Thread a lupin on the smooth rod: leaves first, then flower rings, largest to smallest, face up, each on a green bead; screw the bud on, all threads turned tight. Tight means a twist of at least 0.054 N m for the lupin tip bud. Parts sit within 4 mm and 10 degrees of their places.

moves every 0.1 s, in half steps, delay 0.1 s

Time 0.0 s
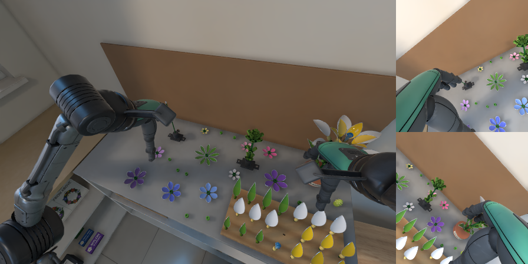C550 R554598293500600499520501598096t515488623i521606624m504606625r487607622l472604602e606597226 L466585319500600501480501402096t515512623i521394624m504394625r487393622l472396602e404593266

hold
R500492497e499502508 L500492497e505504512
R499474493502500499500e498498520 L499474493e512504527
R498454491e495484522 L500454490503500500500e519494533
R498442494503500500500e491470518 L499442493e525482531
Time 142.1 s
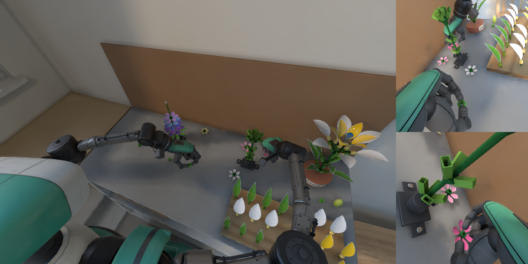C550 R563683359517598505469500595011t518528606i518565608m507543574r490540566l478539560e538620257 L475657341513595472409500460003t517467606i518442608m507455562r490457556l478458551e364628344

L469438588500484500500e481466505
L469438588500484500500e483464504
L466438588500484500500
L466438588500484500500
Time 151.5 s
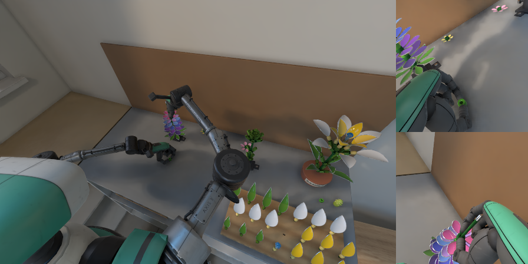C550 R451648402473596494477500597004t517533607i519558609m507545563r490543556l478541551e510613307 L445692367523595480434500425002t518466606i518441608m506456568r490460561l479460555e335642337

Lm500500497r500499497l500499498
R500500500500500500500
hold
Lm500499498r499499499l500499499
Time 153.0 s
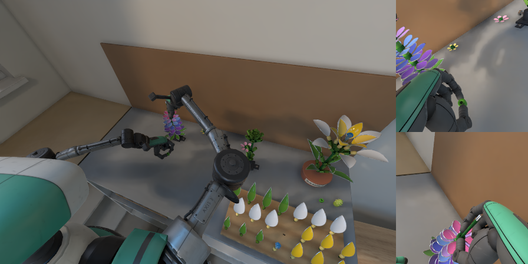C550 R451649403473596494477500597005t517532607i519559609m507545563r490543556l478542551e510613307 L444679369523595480434500425003t518466606i519441608m506455563r490457556l478458551e335637338

R548478502501506494500t500497500m500498507r500499504l500499503 L497398528e509450514
R570488497501510492500i499504499m500498507l501497504 L498398530e513452513
R586506489503518487500t500501499i499501499m500500506r500499506l501499505 L501400533e519456513
R589524479503524482500m500501504 L502402537e523458512
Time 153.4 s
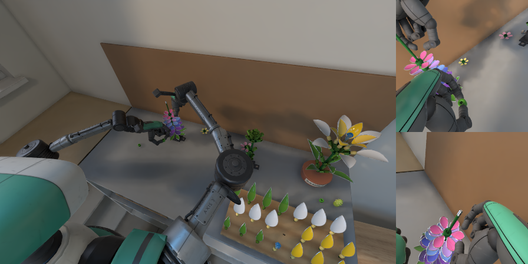C550 R462645403476597495482500598012t517528607i518565608m507543570r490541560l478539555e514611304 L443656376523595480434500425003t518466606i519441608m506455563r490457556l478458551e337625342

R584538473503528479500m500501503r500499505l500501503 L505402540e530458511
R578542469501528479500r500500502l500500502 L507402546500502500500e537454511
R576546469499528477500r500500502 L512410552
R576546469498528478500 L517418561500504500500
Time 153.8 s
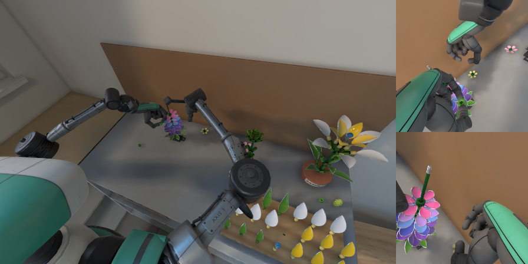C550 R480653397490599500501500600012t517528606i518565608m507544574r490540565l478539559e522611295 L444636384523595479433500425003t518466606i519441608m506455563r490457556l478458551e345616344

R574546470498528478500 L521434570
R576548469495528478500 L525454575502504499500
R574548470495528478500e513502481 L522478565
R575546472495528478500e512502483 L515496547502502499500
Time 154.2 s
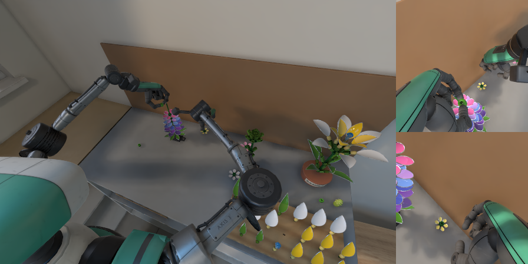C550 R496663391505600499521500598011t517528606i518565608m507544574r490540566l478539559e526612290 L449624398522595478431500428003t518466606i519441608m506455563r490457556l478458551e360609344

R575546472493528479500e508504488 L507504525
R577546471493528479500
R577546471491528479500
R577546471489528480500
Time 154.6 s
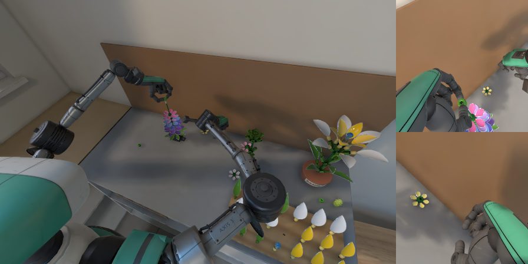C550 R510671386517598493538500593011t517528606i518565608m507544574r490540566l478539559e528613288 L451625403522595478431500428003t518466606i519441608m506455563r490457556l478458551e364609344

R575546472490528482500
R571544473490526482500
R558534479491520486500
R540524485494514489500e495502507
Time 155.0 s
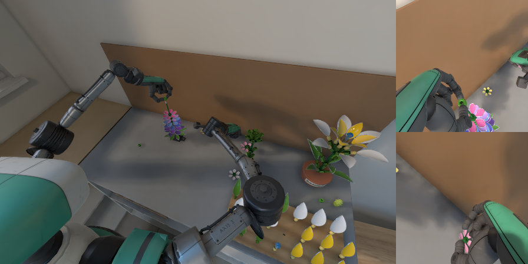C550 R527681378528594481556500583011t517528606i518565608m507544574r490540566l478539559e528617288 L451625403522595479431500428003t518466606i519441608m506455563r490457556l478458551e363609344

R521512493
R506502498497502497500
hold
R500500500500500500500
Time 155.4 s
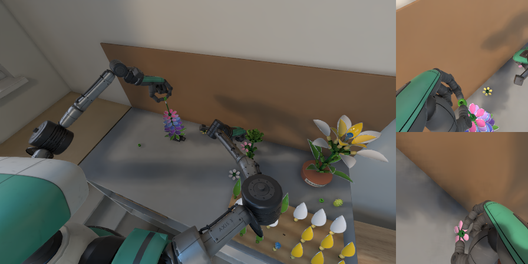C550 R531683377530593477560500580011t517528606i518565608m507544574r490540566l478539559e527617289 L450625403522595479431500428003t518466606i519441608m506455563r490457556l478458551e363609344

hold
hold
R499498498
hold
L500498500
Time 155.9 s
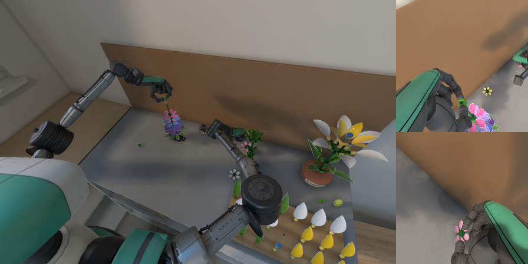C550 R531683377530593477560500580011t517528606i518565608m507544574r490540566l478539559e527617289 L450625403522595479431500428003t518466606i519441608m506455563r490457556l478458551e363609344

L500496500
hold
hold
hold
